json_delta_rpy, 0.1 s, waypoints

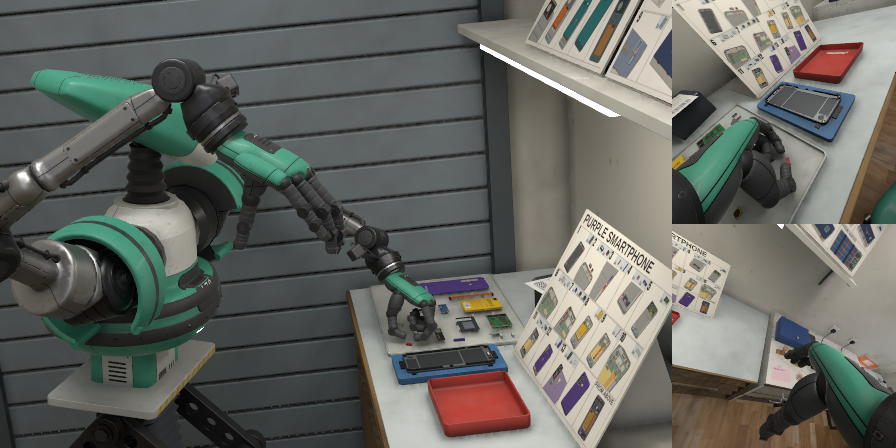R 414 -413 1301, 0 0 -100, 100 0 0, 96, tips 15 -12 123, 21 106 124, 4 106 125, -13 107 122, -28 104 102. L 388 338 859, -7 -30 -95, -97 25 -1, 6, tips 17 -31 106, 18 -62 108, 6 -43 74, -9 -40 66, -21 -39 60. Base. Camera 797 -1554 1650, -26 93 -27, 96 25 -9

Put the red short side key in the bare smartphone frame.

{"right": {"position": {"x": -0.7, "y": -0.1, "z": -0.1}, "rotation": {"roll": 0.0, "pitch": -0.1, "yaw": 0.0}}, "left": {"position": {"x": 0.5, "y": -0.3, "z": -8.4}, "rotation": {"roll": 0.0, "pitch": 0.1, "yaw": -0.2}, "thumb": {"thumb_x": 0.1, "thumb_y": 0.2, "thumb_z": 0.0}, "index": {"index_x": 0.0, "index_y": 0.0, "index_z": -0.1}, "middle": {"middle_x": 0.0, "middle_y": -0.1, "middle_z": -0.8}, "ring": {"ring_x": 0.0, "ring_y": 0.1, "ring_z": -0.6}, "little": {"little_x": -0.2, "little_y": -0.5, "little_z": -0.5}}}
